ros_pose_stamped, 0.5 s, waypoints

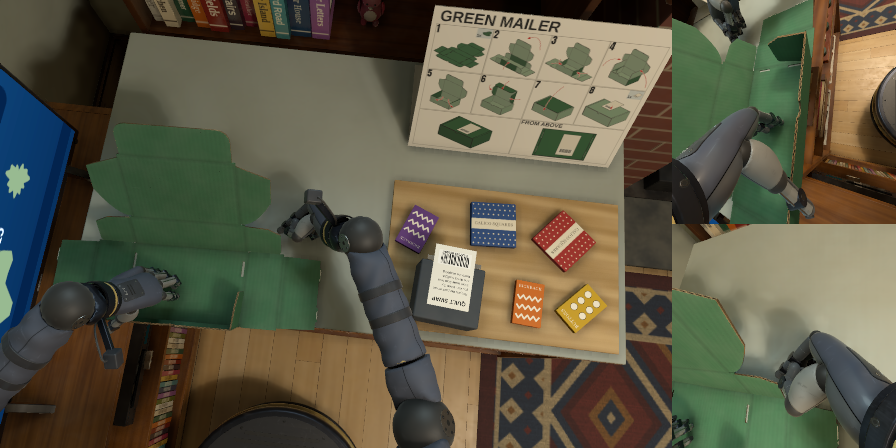R 653 7 195, -32 75 -58, 84 -5 -53, 0, tips 21 44 80, 18 48 125, 6 44 75, -10 40 66, -23 39 60. L 473 245 194, -17 24 -95, -61 73 30, 96, tips 19 27 117, 21 -104 125, 1 -112 123, -12 -107 122, -28 -103 103. Base. Camera 431 -125 1214, 24 3 -97, 12 -99 0
right_pose: {position: {x: 0.6533, y: 0.0074, z: 0.1953}, orientation: {x: -0.719, y: -0.523, z: -0.103, w: 0.447}}
right_gripper: {position: 0.0000}
right_thumb: {thumb_x: 0.0212, thumb_y: 0.0443, thumb_z: 0.0801}
right_index: {index_x: 0.0176, index_y: 0.0480, index_z: 0.1246}
right_middle: {middle_x: 0.0062, middle_y: 0.0439, middle_z: 0.0746}
right_ring: {ring_x: -0.0101, ring_y: 0.0403, ring_z: 0.0661}
right_little: {little_x: -0.0225, little_y: 0.0385, little_z: 0.0598}
left_pose: {position: {x: 0.4725, y: 0.2453, z: 0.1944}, orientation: {x: 0.336, y: -0.930, z: -0.145, w: 0.040}}
left_gripper: {position: 0.0960}
left_thumb: {thumb_x: 0.0192, thumb_y: 0.0267, thumb_z: 0.1169}
left_index: {index_x: 0.0209, index_y: -0.1042, index_z: 0.1247}
left_middle: {middle_x: 0.0009, middle_y: -0.1122, middle_z: 0.1234}
left_ring: {ring_x: -0.0125, ring_y: -0.1067, ring_z: 0.1219}
left_little: {little_x: -0.0276, little_y: -0.1031, little_z: 0.1029}
base: {forward: 0.0000, left: 0.0000, turn_left: 0.000}

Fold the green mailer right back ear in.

right_pose: {position: {x: 0.6118, y: 0.0284, z: 0.2171}, orientation: {x: -0.727, y: -0.580, z: -0.135, w: 0.342}}
right_gripper: {position: 0.0006}
right_thumb: {thumb_x: 0.0220, thumb_y: 0.0445, thumb_z: 0.0810}
right_index: {index_x: 0.0172, index_y: 0.0486, index_z: 0.1244}
right_middle: {middle_x: 0.0063, middle_y: 0.0439, middle_z: 0.0745}
right_ring: {ring_x: -0.0099, ring_y: 0.0401, ring_z: 0.0668}
right_little: {little_x: -0.0226, little_y: 0.0387, little_z: 0.0601}
left_pose: {position: {x: 0.4712, y: 0.2452, z: 0.1814}, orientation: {x: 0.327, y: -0.930, z: -0.160, w: 0.057}}
left_thumb: {thumb_x: 0.0159, thumb_y: 0.0259, thumb_z: 0.1174}
left_index: {index_x: 0.0209, index_y: -0.1044, index_z: 0.1249}
left_middle: {middle_x: 0.0022, middle_y: -0.1278, middle_z: 0.1193}
left_ring: {ring_x: -0.0124, ring_y: -0.1066, ring_z: 0.1219}
left_little: {little_x: -0.0276, little_y: -0.1043, little_z: 0.1019}
base: {forward: 0.0001, left: 0.0000, turn_left: 0.000}
